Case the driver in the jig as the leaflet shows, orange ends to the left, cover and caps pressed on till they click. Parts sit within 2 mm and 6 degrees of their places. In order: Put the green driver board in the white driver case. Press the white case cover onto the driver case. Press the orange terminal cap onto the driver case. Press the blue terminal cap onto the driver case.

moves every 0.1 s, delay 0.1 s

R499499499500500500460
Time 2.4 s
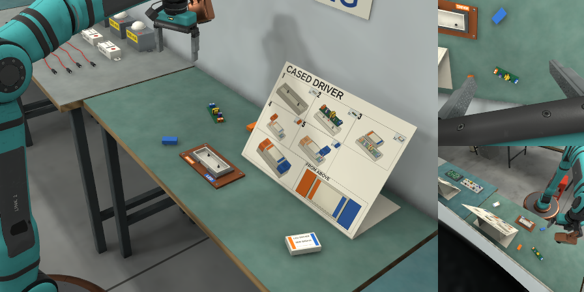C535 R470640565500600500414500551110

R502504501500498500460
R507511504500494500460
R515523509500488500460
R522533513500483500478
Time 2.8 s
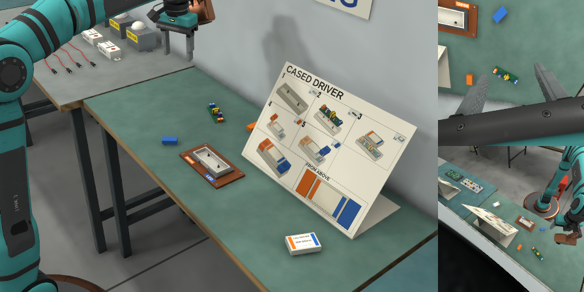C535 R472643566500600500411500546047

R528543517500478500500
R531549519500475500500
R534553520500473500500
R535555520501472499500
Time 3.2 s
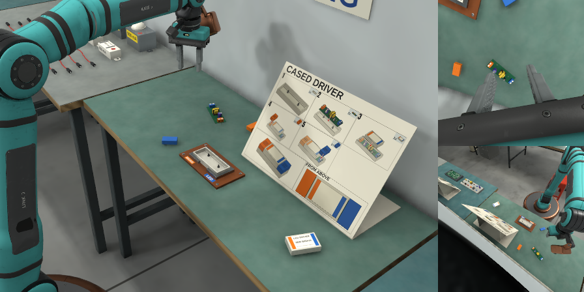C535 R480656571500600500403500526046

R535555521501472499500
R535555521501471500500
R533552520500473500500
R529547517500476500500
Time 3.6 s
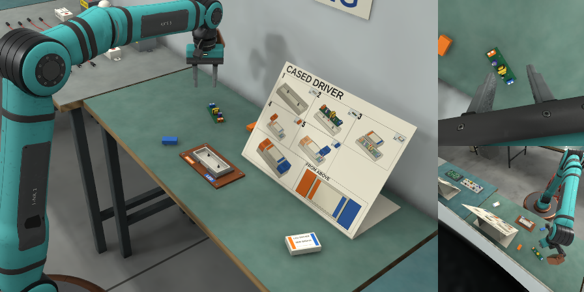C535 R491674578500600500400500495046

R523536513500482499500
R516526510500487499500
R510516506500492500500
R505508503501495500500
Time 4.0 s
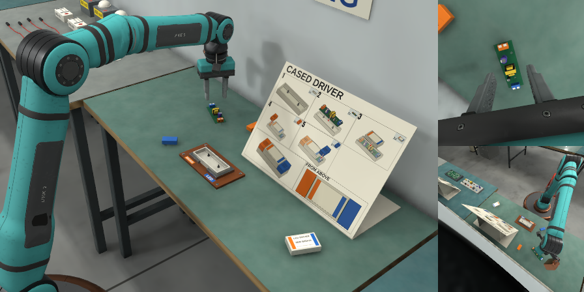C535 R499686582500600500403500475046

hold
hold
hold
hold
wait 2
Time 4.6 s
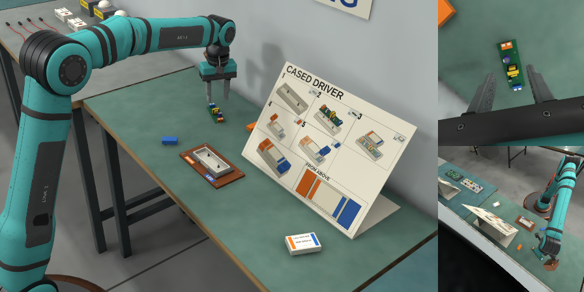C535 R500687583500600501404500472046

R498497500
hold
hold
R499498499
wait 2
R498503506
R496508512
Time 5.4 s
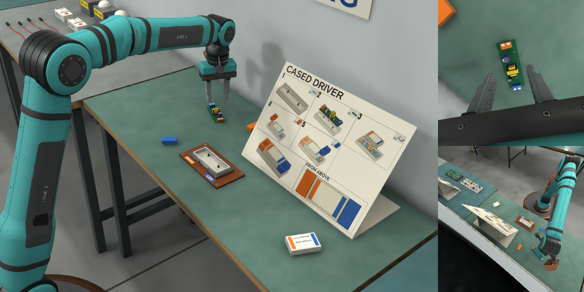C535 R499687583500600501404500472046

R496518516
R496525515
R497528510
R498527505
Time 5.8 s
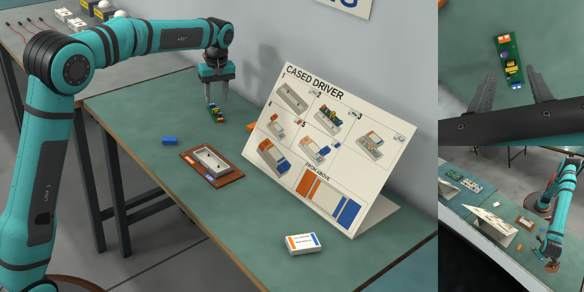C535 R498693588500600500404500472046

R499521502
R499515500
R499508500
hold
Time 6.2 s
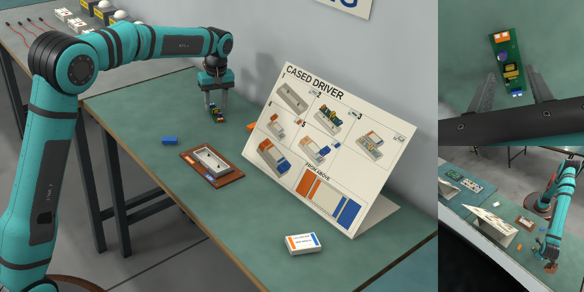C535 R498699589500600500404500472046

hold
hold
hold
R499499499500500500460
R499498499500500500460
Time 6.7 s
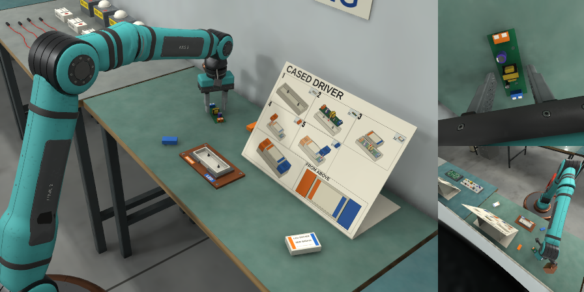C535 R498700589500600501404500472046

R499498499500500500462
hold
hold
hold
R499493500
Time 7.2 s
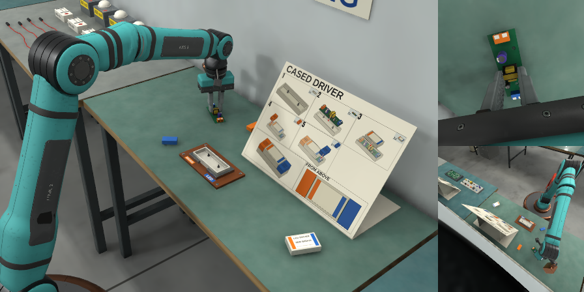C535 R498700588500600500404500472021

R499483500
R499472498500506500500
R499463495500517500500
R499460489500529500500
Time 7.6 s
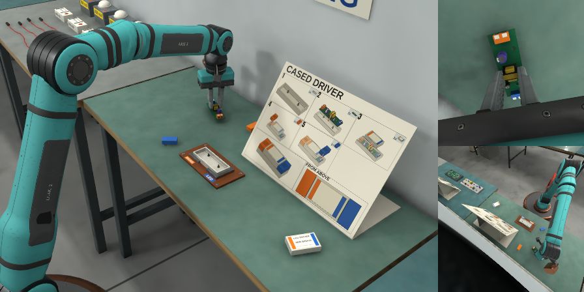C535 R498694588500600501403500478021

R499460480499538500500
R499465471499543500500
R498472462500546499500
R498480457500547499500
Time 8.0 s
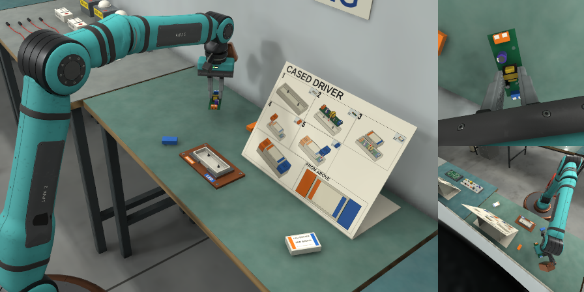C535 R498684582500600500401500515021

R497487453500547500500
R498492451500547500500
R497494451499547500500
R497495451499547500500
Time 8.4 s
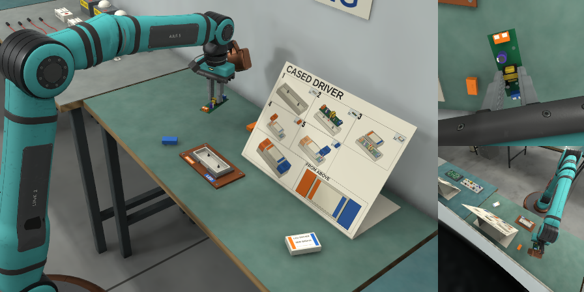C535 R498680568500600501422499562021

R497496451499547500500
R497497450500548500500
R497498450500548500500
R497499450500548499500
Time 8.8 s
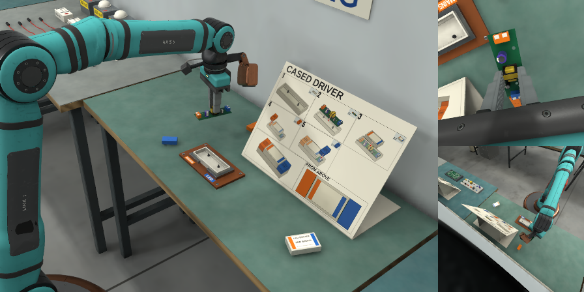C535 R497679552500600501463499593021

R497500450499547500500
R497501450499547500500
R497501451499547500500
R498503451499547500500
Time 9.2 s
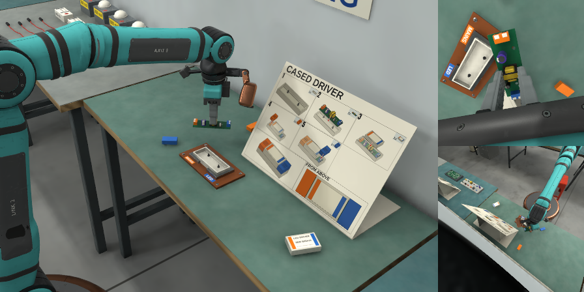C535 R496680535500600501521499598021

R497506452499547500500
R498510455499545500500
R498514462500541500500
R498518471500533500500
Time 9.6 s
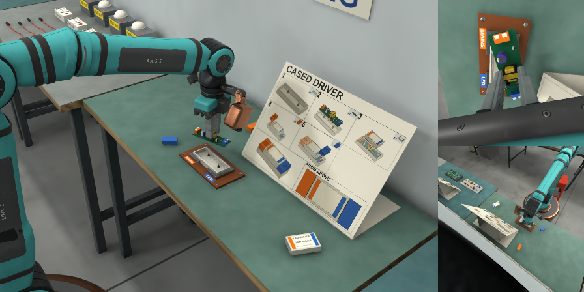C535 R496682522500600500561500579021

R498520482500524500500
R498519490499515500500
R498517495499508500500
R499511498
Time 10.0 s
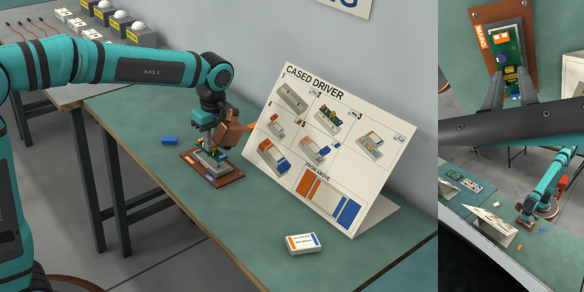C535 R496689516500600500580500560021

R499506499
hold
hold
hold
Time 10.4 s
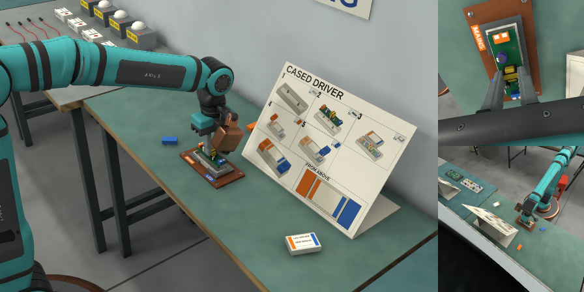C535 R496691516500600500581500559021

hold
R499499500
R499501500
R499502500
R498503499
R498503499
R498503499
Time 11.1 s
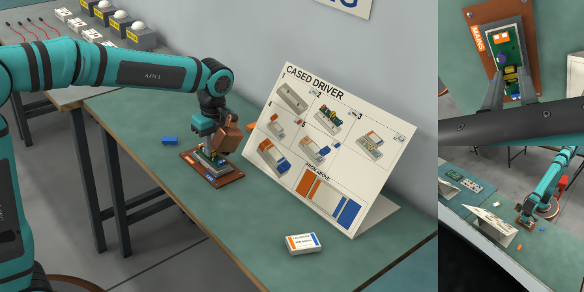C535 R496692516500600500581500559021

R499504500
R499505500
R499505500
R499505500
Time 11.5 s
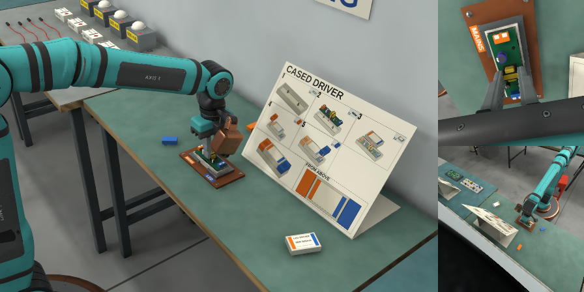C535 R496694516500600500581500559021

R499505499
R499505499
R499504499
R499503500
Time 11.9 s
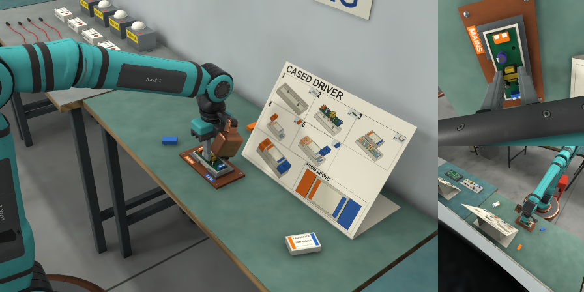C535 R496696515500600500581500559021

R499502500
hold
hold
R499500500500501500540
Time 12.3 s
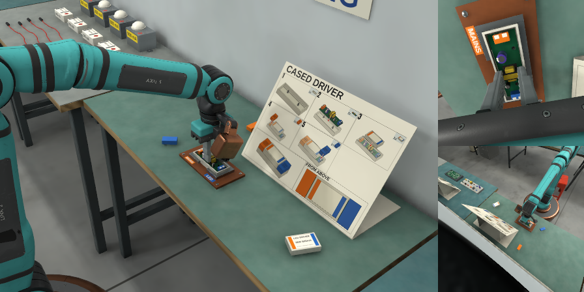C535 R496697516500600500581500559021

R499500500500501500540
R499500500500500500540
R499499499501500500522
hold
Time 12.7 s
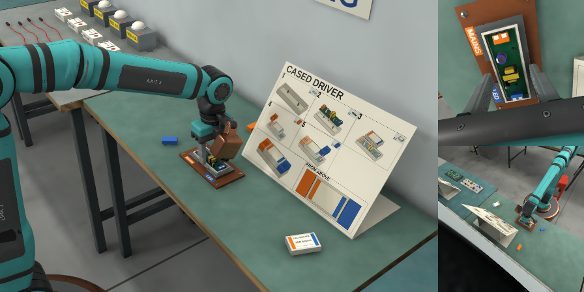C535 R496697516500600500581500558066

hold
R499497500
R499488500
R500478497500499500500
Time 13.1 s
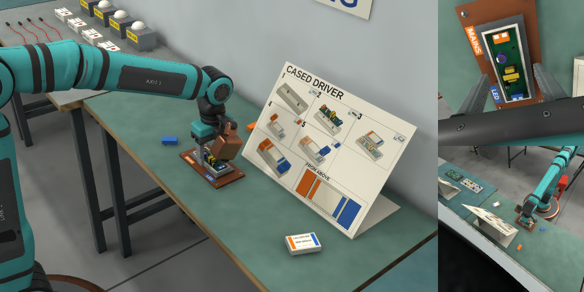C535 R496697515500600500581500558066

R508471486500493500500
R517470471500487500500
R528478456500481500500
R534488445500477500500
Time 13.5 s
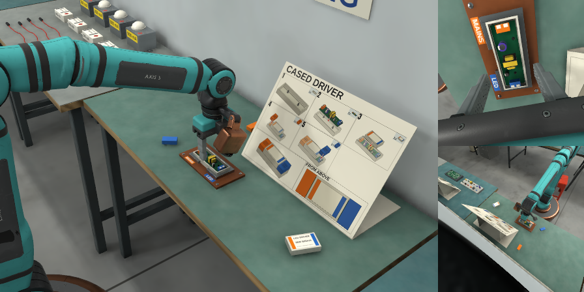C535 R498690512500600500578500563066

R539496439499474499500
R540500436499473499500
R541501435499473499500
R541502434500473500500
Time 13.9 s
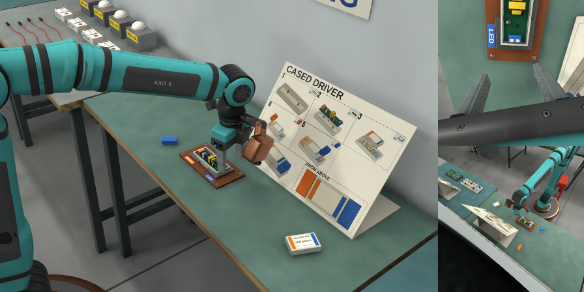C535 R510687495500600500558500581066

R541503434500473500500
R541503434499473499500
R541503434499473499500
R541503434499473499500
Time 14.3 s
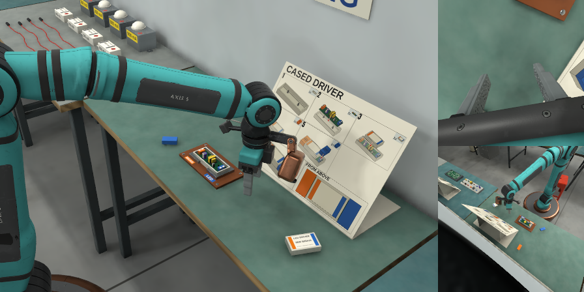C535 R523688474499600501532499595066

R541503434499473499500
R540502436499474499500
R536502441500476499500
R531502449500480500500
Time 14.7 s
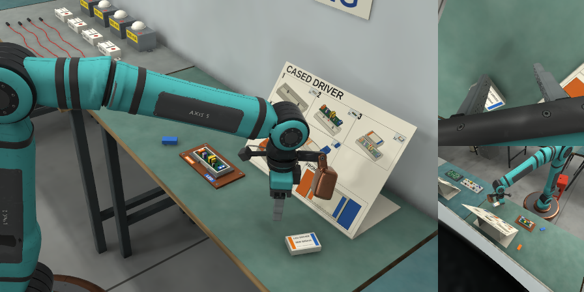C535 R536690454500600500503500600066

R524501461500484500500
R517500473499489500500
R509500484499493499500
R504499492
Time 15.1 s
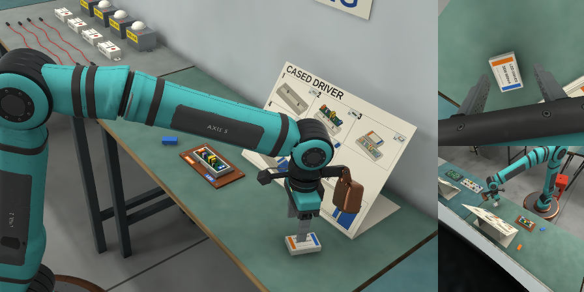C535 R546690440499600501483499599066

hold
hold
hold
hold
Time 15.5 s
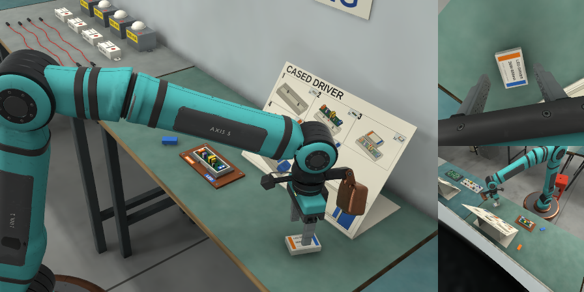C535 R547690438500600500481500598066

R504502501
R508506502
R509515502500499500500
R506522501
R503524500
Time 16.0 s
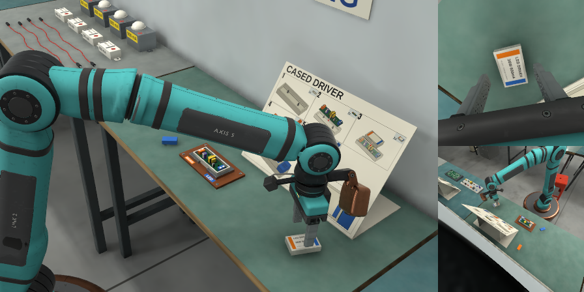C535 R549693439500600500480500598066

R500521500
R499516500
R499511500
R499506500
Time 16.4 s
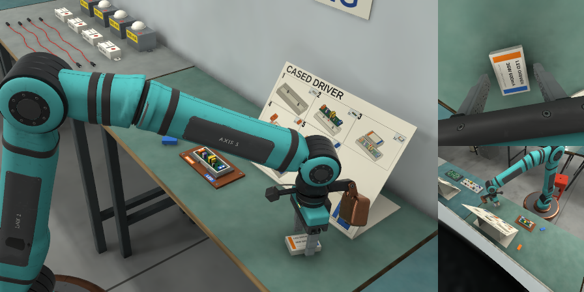C535 R549700439500600500480500598066

R499503500
hold
hold
hold
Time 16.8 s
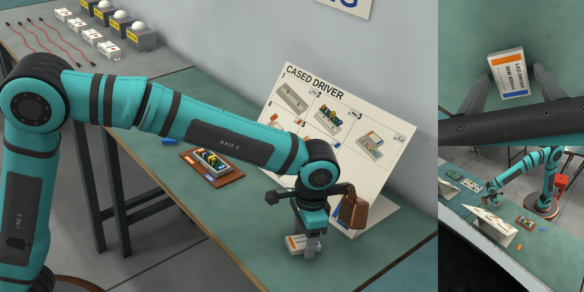C535 R549702439500600500480500598066

hold
R499498500500500500460
R499498500500500500460
R499498500500500500460
R499499499500500500490
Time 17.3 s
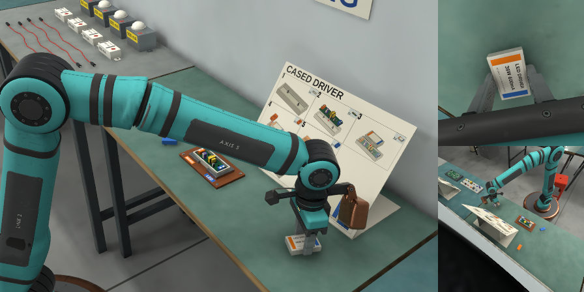C535 R550702439500600500480500598045

R499493499500500500490
R499484500500500500490
R495473505500503500500
R488465514500508500500
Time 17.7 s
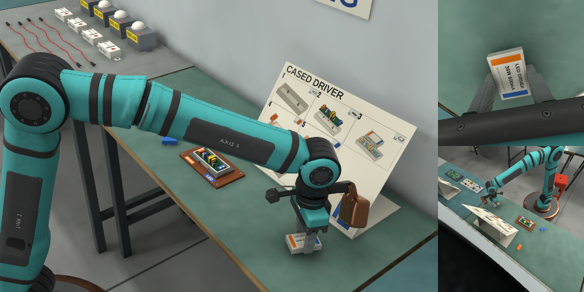C535 R549698439500600500481500598045

R479465527500514500500
R470473541500519500500
R464483550500522500500
R460490555500523500500
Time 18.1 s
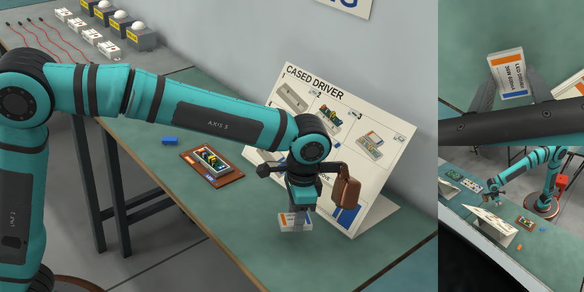C535 R543690448500600500495500600045

R459493557501524500500
R458495557501524500500
R458496558501524500500
R458496558501524500500
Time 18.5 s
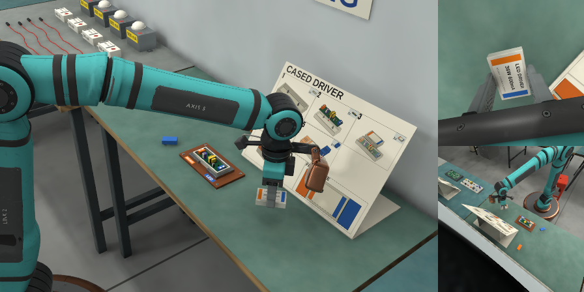C535 R529688468500600500525500597045

R458497558501524500500
R458497558501524500500
R458497558500524500500
R458496558500524501500
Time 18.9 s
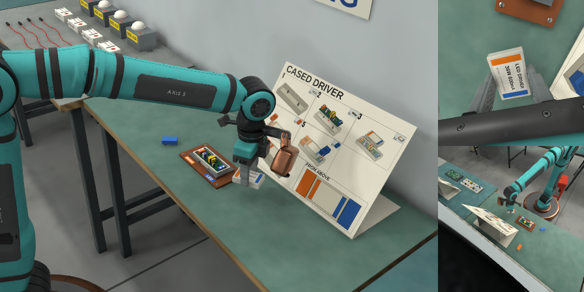C535 R516688486501600500549500587045

R458496558501524501500
R458497558501524501500
R459498555501523500500
R463501550501520500500
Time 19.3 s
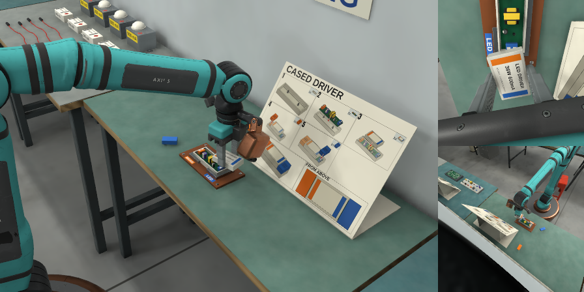C535 R503687505500600500570500571045

R470505540501516500500
R479511529501512500500
R487514518
R493514509
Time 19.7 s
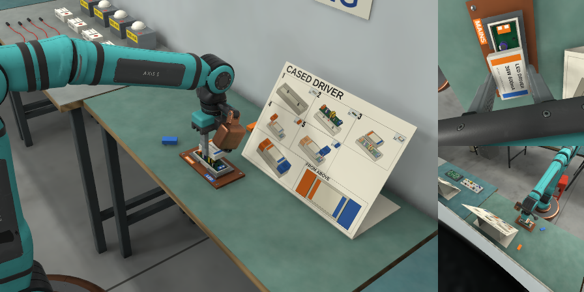C535 R496690515501600500580500560045

R496511503
R498506501500501500500
hold
hold
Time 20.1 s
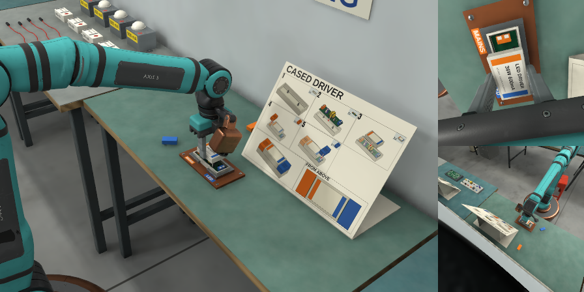C535 R495693516500600500581500559045

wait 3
R499501500
R500503500
R500505499
R499505499
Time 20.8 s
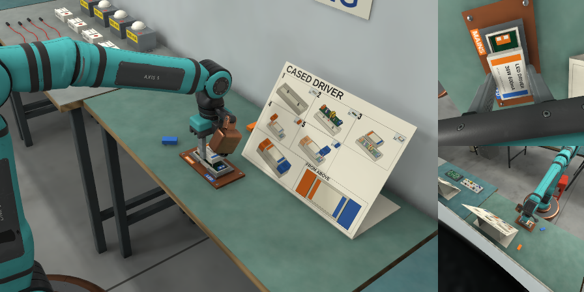C535 R495694517500600500581500559045

R499505499
R499505500
R499505500
R499505500
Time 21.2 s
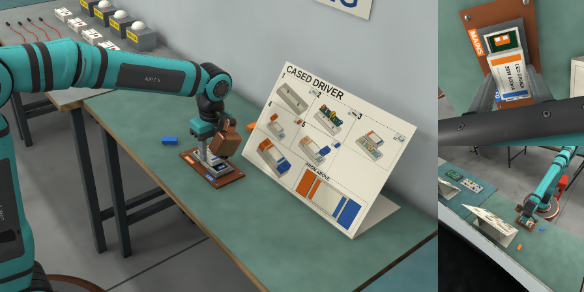C535 R495696516500600500581500558045

R499505500
R499505500
R499507500
R499509500
R499510499
R499511499
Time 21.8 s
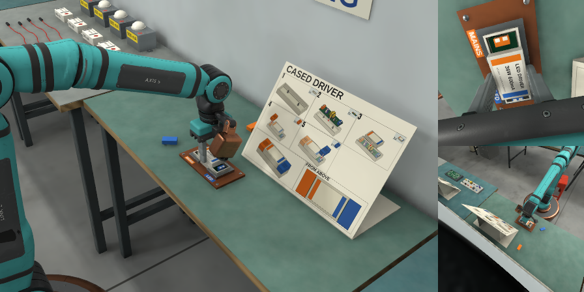C535 R495697516500600500581500559045

R499499500
hold
hold
hold
hold
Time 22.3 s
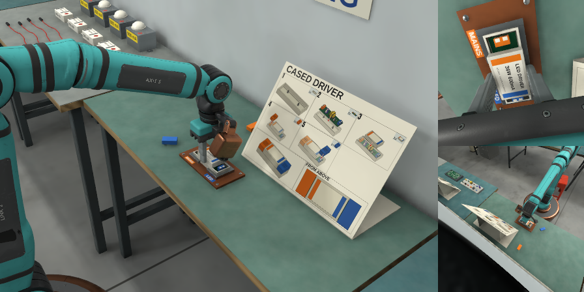C535 R495697516500600500581500559045

hold
R499499499500500500521
hold
hold
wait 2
